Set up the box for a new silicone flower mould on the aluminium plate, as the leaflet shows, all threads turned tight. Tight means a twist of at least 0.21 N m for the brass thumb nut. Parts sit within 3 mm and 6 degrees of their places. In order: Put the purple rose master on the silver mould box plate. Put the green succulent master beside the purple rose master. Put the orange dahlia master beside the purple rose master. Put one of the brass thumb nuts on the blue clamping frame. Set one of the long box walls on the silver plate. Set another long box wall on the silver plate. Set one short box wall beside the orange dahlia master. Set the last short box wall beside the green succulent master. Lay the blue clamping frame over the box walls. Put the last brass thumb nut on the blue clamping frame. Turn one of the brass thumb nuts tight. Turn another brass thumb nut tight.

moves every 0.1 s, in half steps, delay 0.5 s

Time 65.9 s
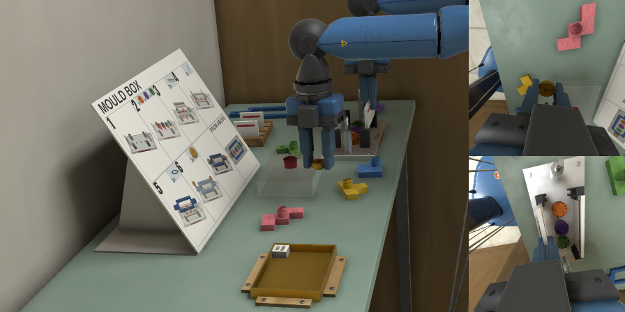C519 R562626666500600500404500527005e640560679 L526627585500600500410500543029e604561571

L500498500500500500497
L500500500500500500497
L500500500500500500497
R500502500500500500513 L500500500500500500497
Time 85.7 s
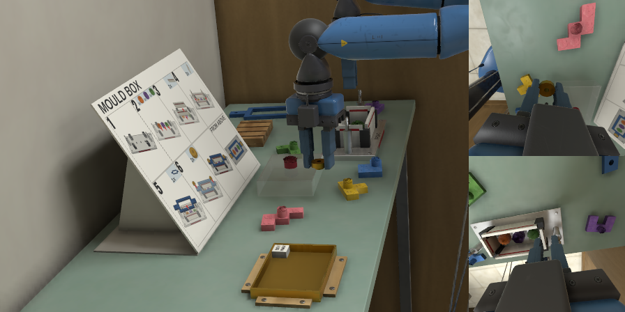C519 R553618691500600500526500597018e631562671 L526627585500600500410500543029e604561571

R426514588503494500500 L500498500500500500497
R427514589503494500500 L500498500500500500497
R427518586501494501500 L500500500500500500497
R433524578501496501500 L500500500500500500497
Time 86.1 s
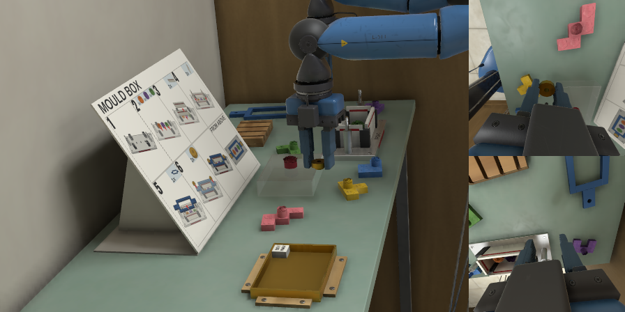C519 R539620707500600499524501597054e613564676 L526627585500600500410500543029e604561571

R453534558501496501500 L500498500500500500497
R473536533 L501498501500500500497
R490522512 L503500500500500500497
L501500499500500500497
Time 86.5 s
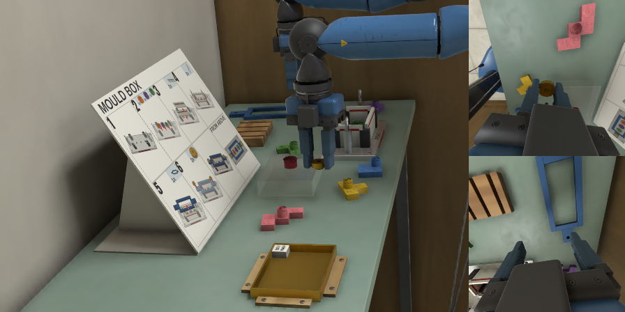C519 R523623727501600500519500598092e592560688 L526627585500600500410500543029e604561571

L501498499500500500497
L501498499500500500497
R499508499 L500500500500500500497
R499534499 L499500501500500500497
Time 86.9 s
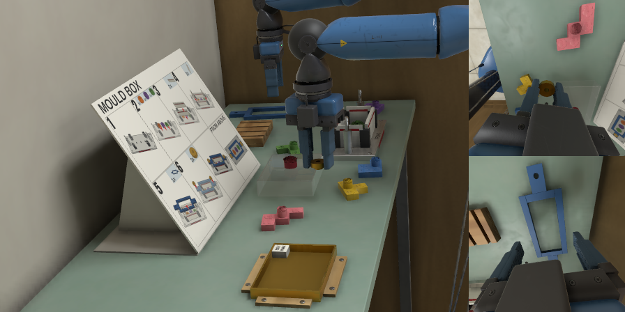C519 R512630740500600500516500599094e578552698 L526627585500600500410500543029e604561571

R500554497 L499498501500500500497
R501558499 L500498500500500500497
R501550499 L501500499500500500497
R500526500 L501500499500500500497
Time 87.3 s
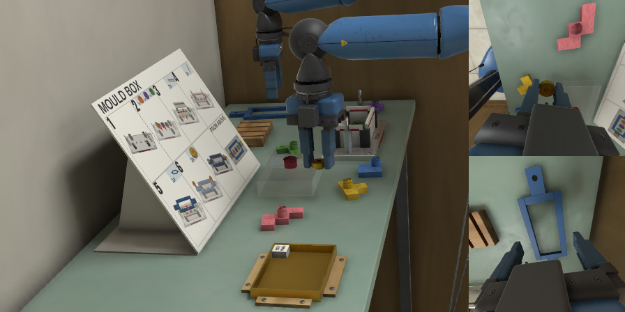C519 R512631740500600500516500599094e577552699 L526627585500600500410500543029e604561571

L500500500500500500497
R501498499 L500498500500500500497
R501498499500500500460 L501498499500500500497
R500498500500500500460 L501498499500500500497
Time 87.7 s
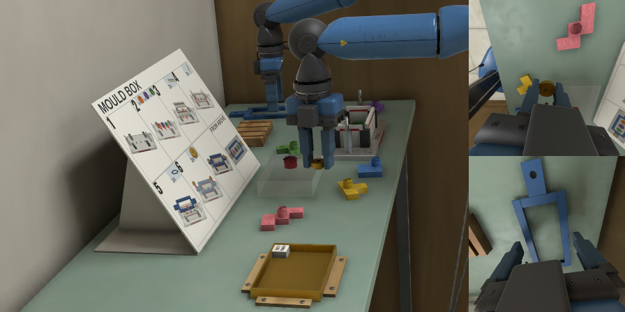C519 R512641740500600500516500599094e573549701 L526627585500600500410500543029e604561571

R500498500500500500460 L500500500500500500497
R500500500500500500460 L500500500501500501497
R500500500500500500490 L501500501501500501497
R500500500500500500490 L501500501500500500497
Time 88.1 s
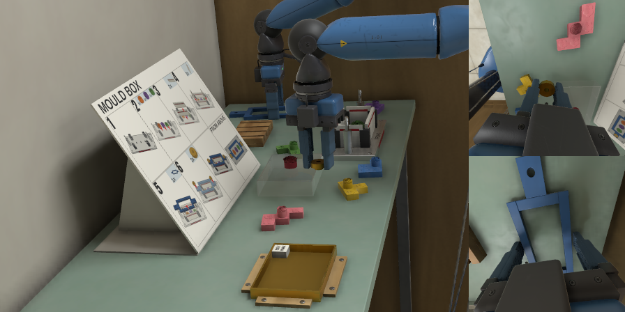C519 R512644740500600500516500599094e571548702 L526627585500600500410500543029e604561571

R501500499500500500490 L500498500500500500497
L500498500500500500497
L500498500500500500497
R500500500 L500498500500500500497
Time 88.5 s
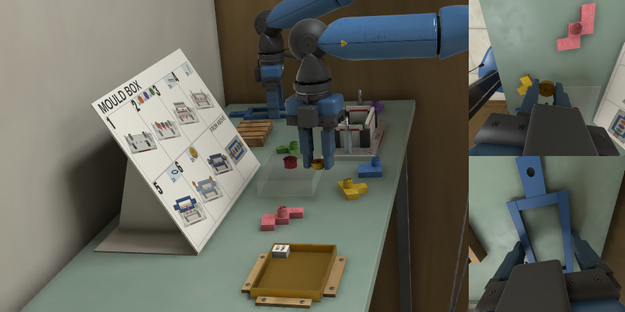C519 R512644740500600500516500599086e572548702 L526627585500600500410500543029e604561571

L500500500500500500497
L500500500500500500497
L500498500500500500497
L500498500500500500497
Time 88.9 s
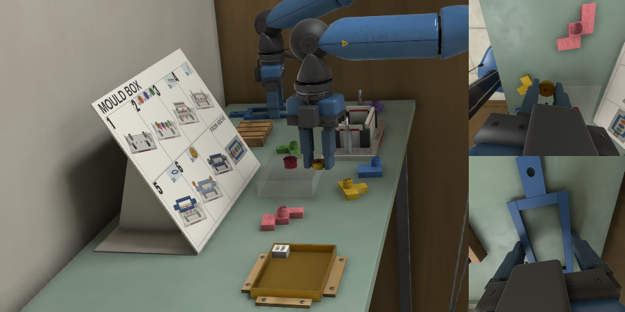C519 R512644739500600500516500599085e572548702 L526627585500600500410500543029e604562571

L500500500500500500497
L500500500500500500497
R500494500 L500498500500500500497
R500478500 L500498500500500500497
R505460493500496500500 L500500500500500500497
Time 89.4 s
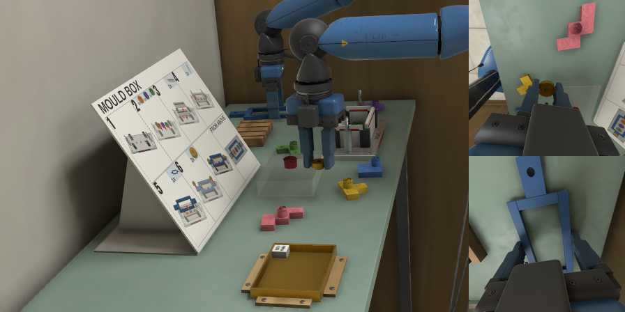C519 R512644739500600500516500599085e572548702 L526627585500600500410500543029e604562571

R517446474500482500500 L501500499500500500497
R530442450500468500500 L501498499500500500497
R541450427500454500500 L501498499500500500497
R550458410499444499500 L501498499500500500497
R553460404499436499500 L503500500500500500497
R552460406499432499500 L500500500500500500497
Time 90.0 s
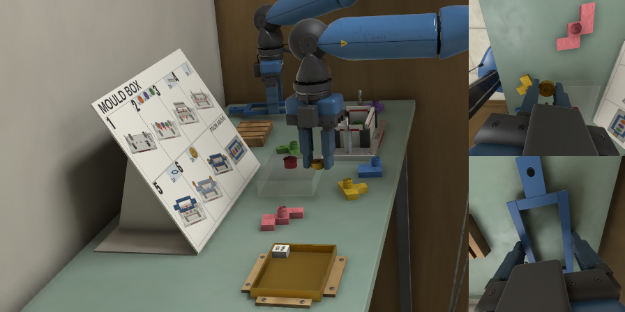C519 R512640739500600500515500599085e575550700 L526627585500600500410500543029e604562571

R553456407499428499500 L500500500500500500497
R552454409500426500500 L500498500500500500497
R553458404500432500500 L501498501500500500497
R555464403499440499500 L500498500500500500497
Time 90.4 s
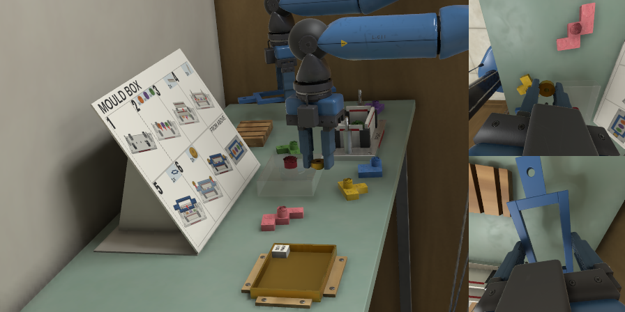C519 R520629724500600500483500598085e591559687 L526627585500600500410500543029e604561571

R556472402499448499500 L500500500500500500497
R555480400499456499500 L500500500500500500497
R555492400497462500500 L500498500500500500497
R553508407497468500500 L500498500500500500497
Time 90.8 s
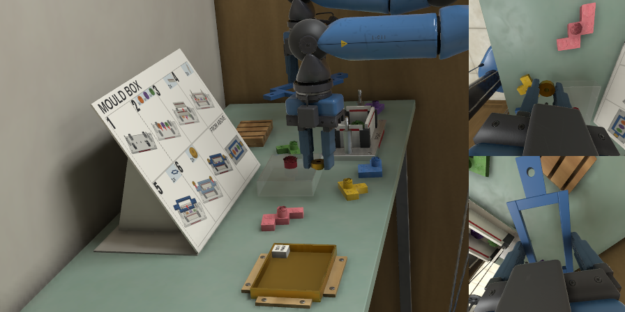C519 R532619704500600501435499576085e608563677 L526627585500600500410500543029e604561571

R539530434499476499500 L500500500500500500497
R521542461499486499500 L500500500500500500497
R508530482 L500500500500500500497
R502512496 L500500500500500500497
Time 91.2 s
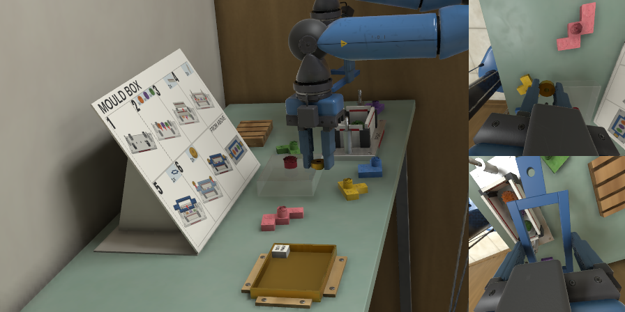C519 R544612683500600501411500545085e623563674 L526628585500600500410500543029e604561571

L500500500500500500497
L501498499500500500497
L503498500500500500497
R501504499 L501498501500500500497
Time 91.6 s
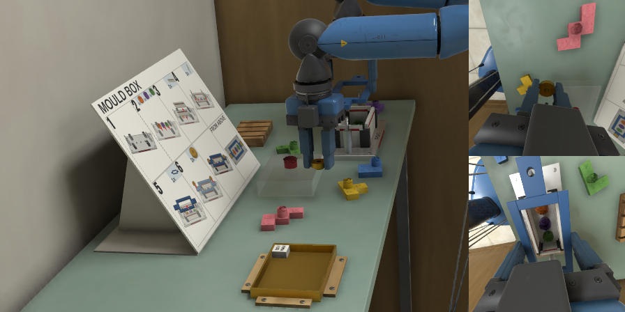C519 R553618669500600500404500528085e632562676 L526627585500600500410500543029e604561571

R501508499500498500500 L500500500500500500497
R500506500 L500500500500500500497
L500500500500500500497
L500498500500500500497
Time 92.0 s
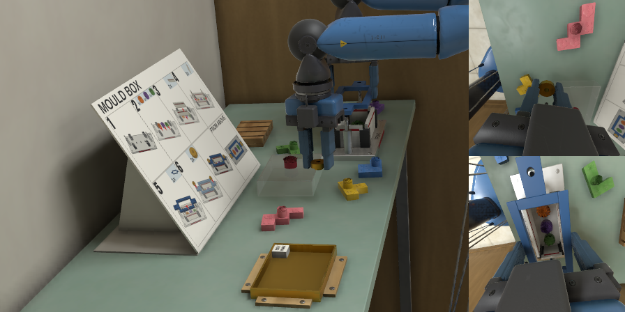C519 R553619668501600500404501527085e632562677 L526627585500600500410500543029e604561571

L500498500500500500497
L500498500500500500497
R500504500 L500500500500500500497
R500512500 L500500500500500500497
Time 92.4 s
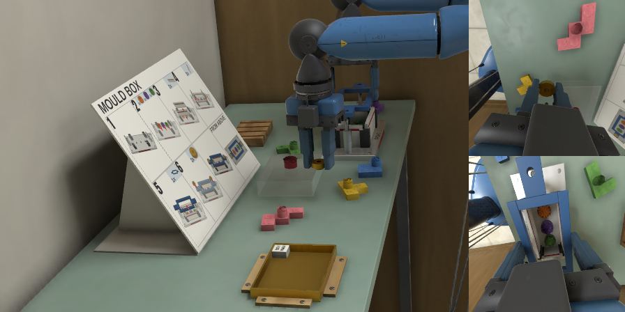C519 R553621668501600500404501527085e632562677 L526627585500600500410500543029e604561571

R500520500 L500500500500500500497
R500524500 L500498500500500500497
R500524500 L501498499500500500497
R501520501 L501498499501500501497
R500516500 L501500501500500500497
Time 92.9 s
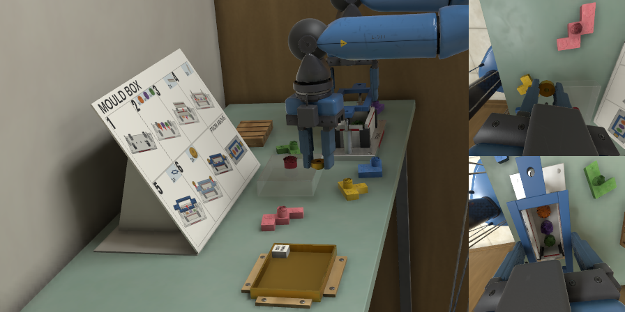C519 R553621668500600500404500527085e632562677 L526627585500600500410500543029e604561571

R501516499499500501500 L501500501500500500497
L499500501500500500497
L497500500500500500497
L497500500500500500497
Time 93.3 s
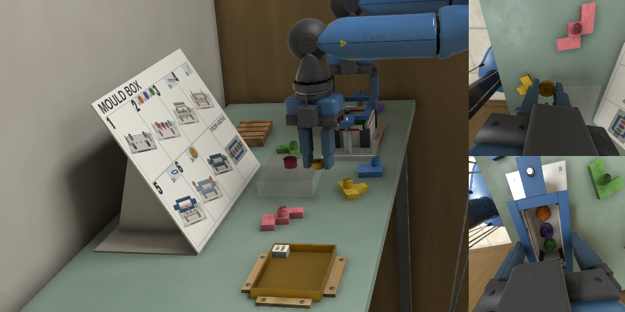C519 R553626668501600500404501527085e632562677 L526627585500600500410500543029e604561571

L499500501500500500497
L499500501500500500497
R501506499 L500498500500500500497
R500500500 L500498500500500500497
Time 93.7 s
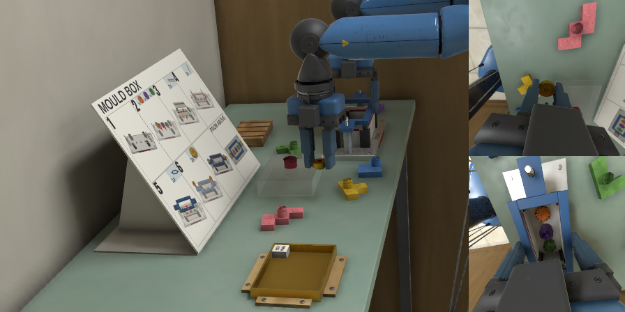C519 R553627668500600501404500527086e632562677 L526627585500600500410500543029e604561571

L499500501500500500497
L499500501500500500497
L500498500500500500497
R500500497 L501498499500500500497
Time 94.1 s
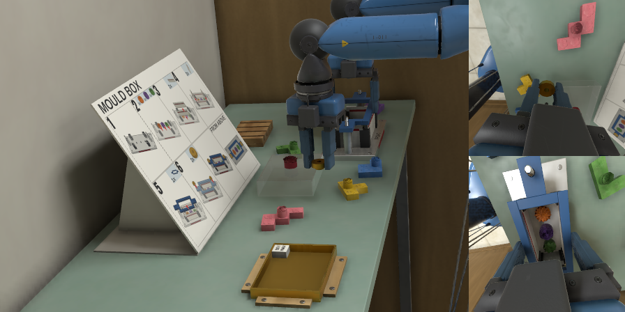C519 R553627668500600501404500527085e632562677 L526627585500600500410500543029e604561571

R501500499 L500498500500500500497
R503500500 L500500500500500500497
R501500501 L500500500500500500497
R500500503 L500500500500500500497
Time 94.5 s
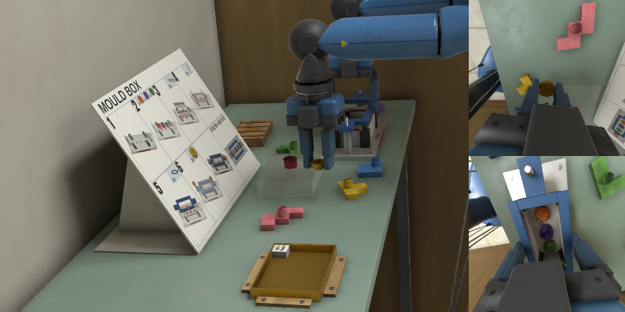C519 R553627668500600501404500527085e632562677 L526628585500600500410500543029e604562571

R499500501 L500498500500500500497
R497500500 L500498500500500500497
R500506500 L500500500500500500497
R500514500 L500500500500500500497
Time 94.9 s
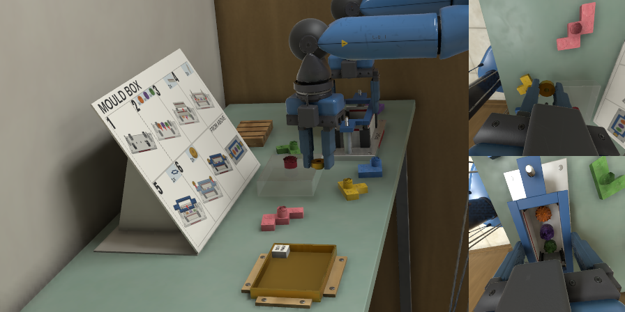C519 R553628668500600500404500527085e632562677 L526627585500600500410500543029e604562571

L500500500500500500497
R503508500 L500500500500500500497
L500500500500500500497
L500500500500500500497
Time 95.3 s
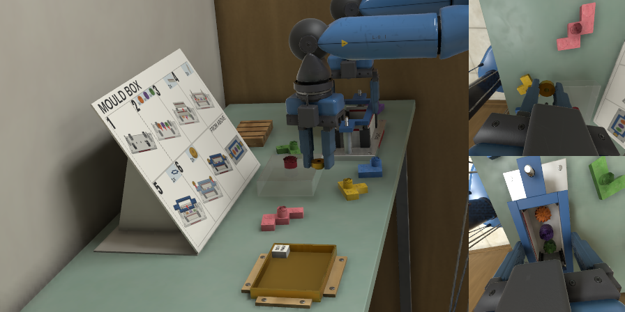C519 R553628668500600500404500527085e632562676 L526627585500600500410500543029e604561571

R501508501501500499510 L500500500500500500497
L500500500500500500497
L499498501500500500497
L497498500500500500497
L497500500500500500497
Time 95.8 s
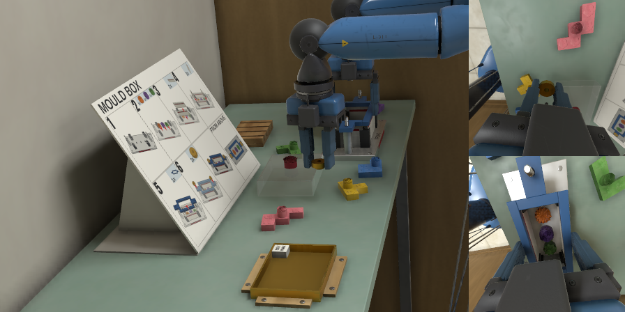C519 R553629668500600499404500527085e632562676 L526627585500600500410500543029e604561571

L500500500500500500497
R500496500 L500498500500500500497
R503480500 L503498500500500500497
R500462503 L501500499500500500497
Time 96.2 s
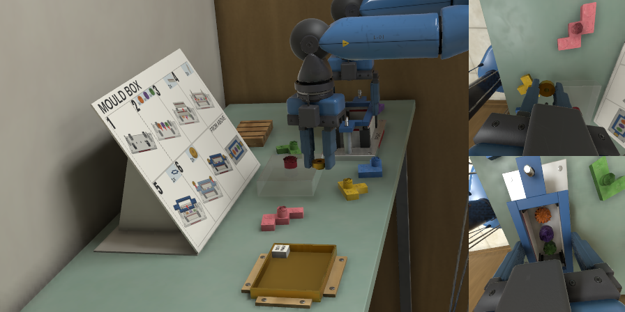C519 R553629668500600499404500527093e632562676 L526627585500600501410499543029e604562571

R485458514 L500500500500500500497
R469460529500500500460 L499498501500500500497
R465470533501500499460 L500500500500500500497
R466482528501500499460 L500500500500500500497
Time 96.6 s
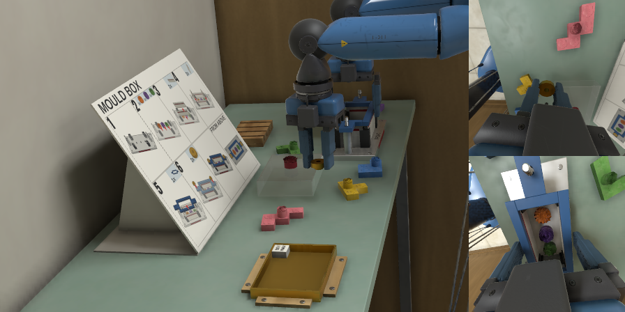C519 R553629668500600500404500527094e632562676 L526627585500600500410500543029e604562571

R481492518500500500464 L500500500500500500497
R495496507 L500498500500500500497
L501498499500500500497
L503498500500500500497
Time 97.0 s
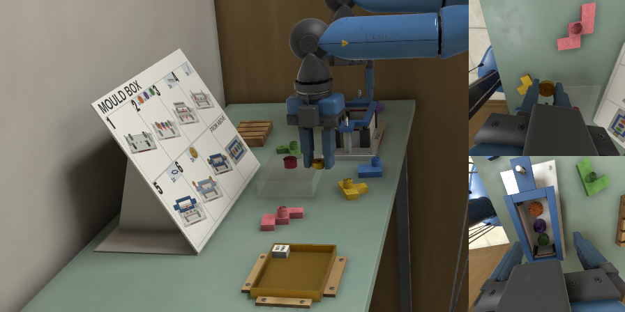C519 R549620672500600500404500527092e630563675 L526627585500600501410500543029e604562571

L501500501500500500497
L499500501500500500497
L499500499500500500497
L500500500500500500497
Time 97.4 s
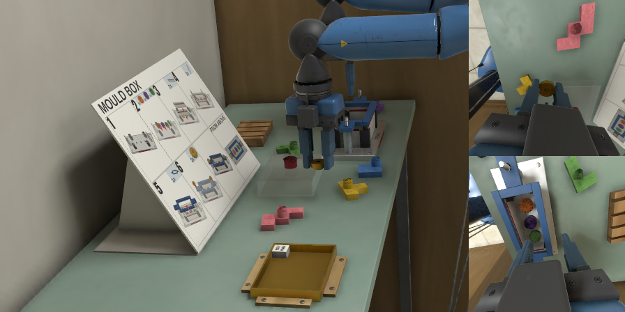C519 R545619675500600500404500527054e625563675 L526627585500600500410500543029e604562571

L500500500500500500497
L500498500500500500497
L501498499500500500497 B502501502
L503500500500500500497 B508504509
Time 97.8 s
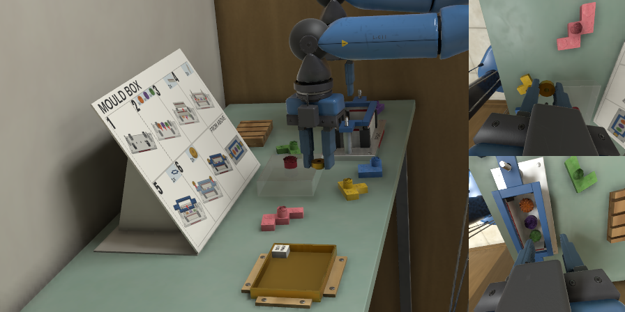C519 R545619675500600500404500527048e625563675 L526627585500600501410500543029e604562571

R499500499 L500500500500500500497 B516509518
L494502497500500500497 B524513525
L492504494501500499497 B529516530
L495504494501500499497 B531518534
L497502497500500500497 B531518534
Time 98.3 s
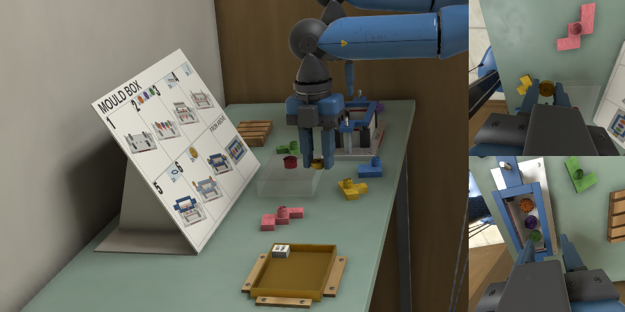C519 R545619675500600500404500527048e625563674 L526627585500600500410500543029e604561571

L503498500500500500497 B527515529
L506496503500500500497 B521511523
L507496505499500501497 B512507515
L505496506499500501497 B504503506
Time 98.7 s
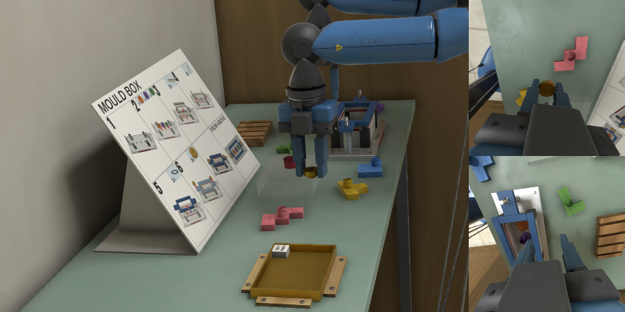C519 R533619662500600499402500520048e612563667 L520627571500600500407500536029e599561562

L504496504499500501497
L503496503500500500497
L501498501500500500497
L499500499500500500497
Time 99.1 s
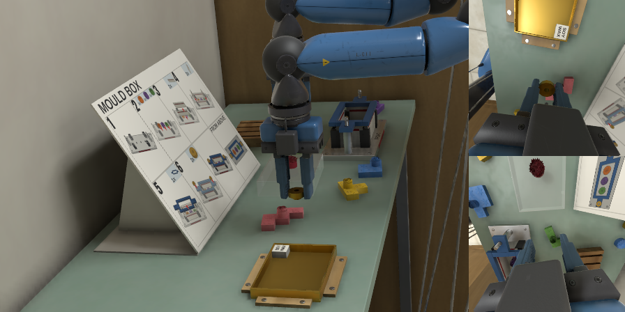C519 R517619643501600500401501511048e597563657 L513628551500600501404500528029e593561551

L497502497500500500497
L499500499500500500497
L501498501500500500497
L501498501500500500497
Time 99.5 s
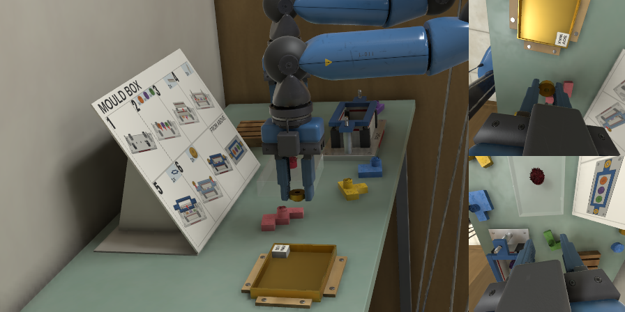C519 R517619642500600500400500510048e596563655 L514627550500600500404500527029e593562550

L501498501500500500497
R498500504 L501498501500500500497
R479506519500502500500 L500500500500500500497
R459512538500506500500 L500500500500500500497
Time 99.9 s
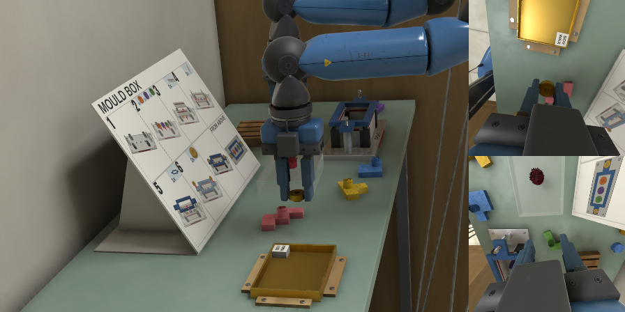C519 R517619642500600500400500510048e596563655 L513628550500600500404500527029e593562550

R438518557500508500500 L499500499500500500497
R425522569500508500500 L500500500500500500497
R415522573500510500500 L500498500500500500497
R411520572501510501500 L501498501500500500497
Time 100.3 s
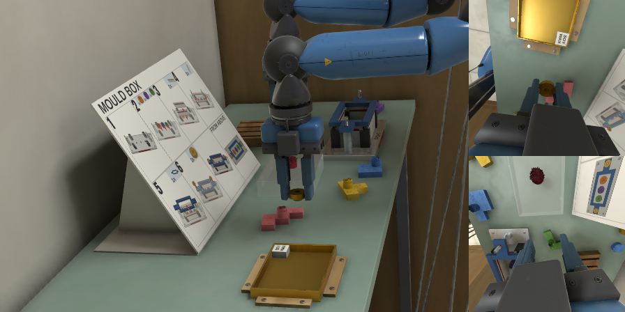C519 R517619642500600500400500510048e595563655 L513627550500600500404500527029e593562550

R403520557501510501500 L500500500500500500497
R397522541503510500500 L500500500500500500497
R393522523503508500500 L500500500500500500497
R395522510501508501500 L500500500500500500497
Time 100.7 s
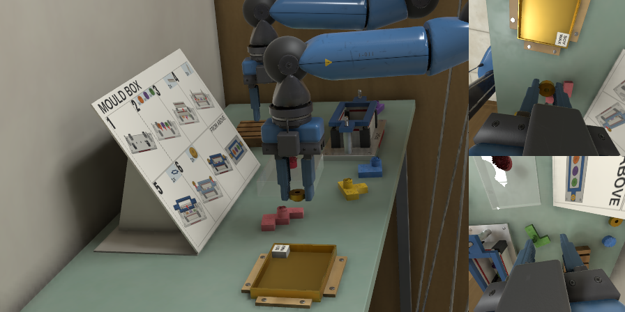C519 R504623653500600499401501515048e584564654 L513628550500600500404500527029e593562550

R418530503 L500500500500500500497
R448534499500504500500 L500498500500500500497
R476522498 L500498500500500500497
R493506498500500503500 L501498499500500500497
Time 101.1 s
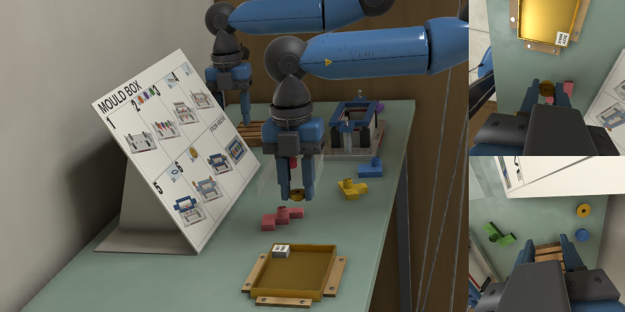C519 R483628666501600500403501523048e562560657 L514627550500600500404500527029e593562550

L503498500500500500497
L503498500500500500497
R500502497 L500500500500500500497
R498516489 L500500500500500500497
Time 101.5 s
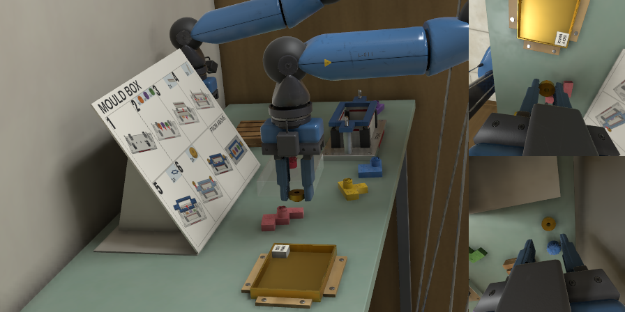C519 R465634667501600500404501527048e541552659 L513628550500600500404500527029e593562550

R495530483 L500500500500500500497
R496538484 L500500500500500500497
R497538491 L500498500500500500497
R500524497 L500498500500500500497
